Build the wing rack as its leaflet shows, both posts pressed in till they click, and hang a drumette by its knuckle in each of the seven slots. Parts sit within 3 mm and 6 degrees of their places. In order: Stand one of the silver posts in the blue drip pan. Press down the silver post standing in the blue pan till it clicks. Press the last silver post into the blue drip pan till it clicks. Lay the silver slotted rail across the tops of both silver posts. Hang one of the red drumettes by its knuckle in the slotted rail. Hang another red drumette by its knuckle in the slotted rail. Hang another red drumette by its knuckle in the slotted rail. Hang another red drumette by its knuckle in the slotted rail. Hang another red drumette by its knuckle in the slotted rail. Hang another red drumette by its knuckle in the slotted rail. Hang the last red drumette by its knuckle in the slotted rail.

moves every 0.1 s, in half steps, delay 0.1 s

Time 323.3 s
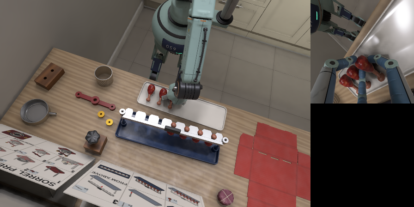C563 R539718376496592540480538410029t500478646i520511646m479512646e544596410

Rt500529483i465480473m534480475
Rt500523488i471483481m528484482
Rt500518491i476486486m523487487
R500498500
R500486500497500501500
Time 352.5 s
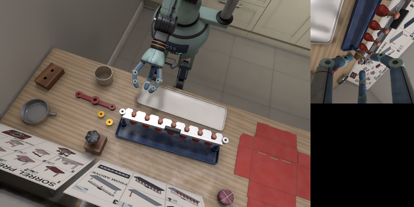C563 R505685366474559424478419445049t500467647i529516647m472516646e538570448

hold
hold
hold
hold
hold
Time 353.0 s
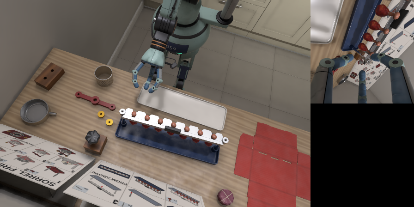C563 R505685366474559424478419445049t500467647i529516647m472516646e538570448

done
